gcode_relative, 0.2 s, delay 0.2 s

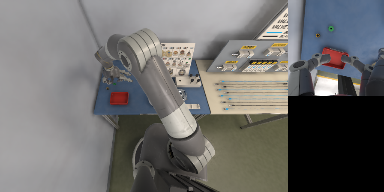R 458 500 144, 6 2 -100, 45 -89 1, 28, tips 0 -27 158, 30 124 157, 0 24 160, -30 124 157. Base. Camera 3 170 873, 46 10 -88, 21 -98 0

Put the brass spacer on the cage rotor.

G91 G1 X0.8 Y35.4 Z-27.7 A0.4 B-0.5 C9.7 S28.2
